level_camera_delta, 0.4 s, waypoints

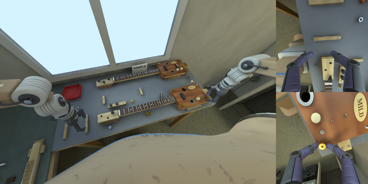R 507 578 319, 0 100 0, 17 0 98, 22, tips 0 -19 146, 0 19 146. L -313 543 140, 0 100 0, -25 0 97, 47, tips 0 32 146, 0 -32 146. Base. Head -14 57. Camera 645, 0 84 54, 100 0 0

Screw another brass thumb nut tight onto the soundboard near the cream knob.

R500501501500388500503t500498500i500501500 L500500500500500500501t500500500i500499500 B500500500 E500500
